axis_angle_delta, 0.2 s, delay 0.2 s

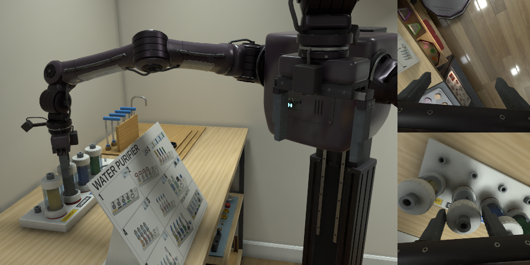R 531 -543 916, -1 0 -100, -45 -89 0, 60. L 462 221 1178, 0 0 -100, 0 100 0, 110. Base. Camera 925 478 1363, -64 -70 -32, -73 68 -2

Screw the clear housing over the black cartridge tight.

right position: -0.1 -0.1 0.0; rotation: 0.01 0.00 1.00 51.2
left position: 0.0 0.0 0.0
base: 0.0 0.0 0.0
